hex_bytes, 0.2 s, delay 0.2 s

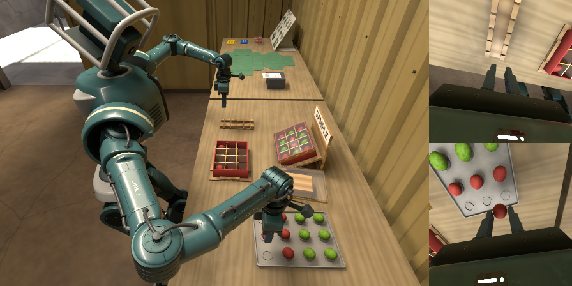R 127 646 393, -1 100 -1, -10 -1 -99, 32. L 24 606 1073, -1 100 -1, -9 -1 -100, 20. Base. Camera 746, -2 62 78, 100 4 0

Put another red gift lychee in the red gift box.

7525BE7F1800800800BB3800800800800800800D1E800800800
